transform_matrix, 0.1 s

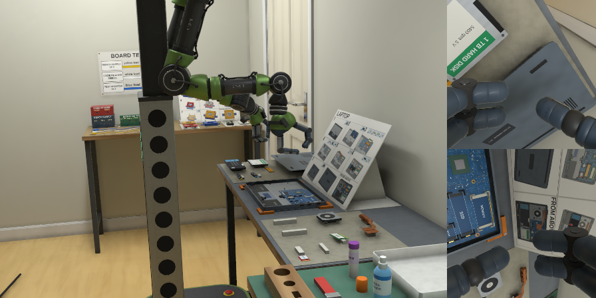R 346 -298 972, 55 -16 -82, 83 5 55, 18, tips 0 -18 129, 12 17 131, -12 17 131. L 363 234 911, 35 4 -93, 66 69 28, 22, tips 0 20 130, 12 -18 130, -12 -19 130. Base. Camera -182 -1850 1327, 16 97 -20, 98 -17 -4
right matrix: 0.046 0.834 0.549 0.346 0.986 0.050 -0.159 -0.298 -0.160 0.549 -0.821 0.972; gripper: 0.018; thumb: 0.000 -0.018 0.129; index: 0.012 0.017 0.131; middle: -0.012 0.017 0.131
left matrix: -0.660 0.663 0.355 0.363 0.719 0.694 0.039 0.234 -0.221 0.281 -0.934 0.911; gripper: 0.022; thumb: 0.000 0.020 0.130; index: 0.012 -0.018 0.130; middle: -0.012 -0.019 0.130
base: 0.000 0.000 0.000

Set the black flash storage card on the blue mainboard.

right index: 0.012 0.018 0.130
left matrix: -0.513 0.810 0.284 0.355 0.846 0.533 0.006 0.196 -0.147 0.244 -0.959 0.897; thumb: 0.000 0.020 0.129
